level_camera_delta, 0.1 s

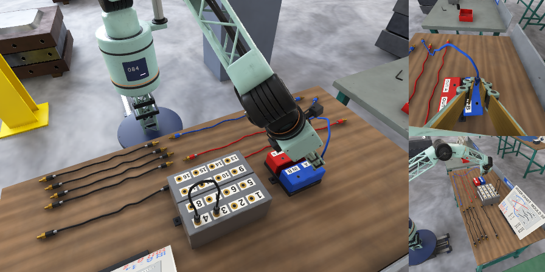R 316 587 438, 58 80 16, 25 1 -97, 16. Base. Camera 721, -2 73 68, 100 3 0

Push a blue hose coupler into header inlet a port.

R500505500501500499484 B500500500
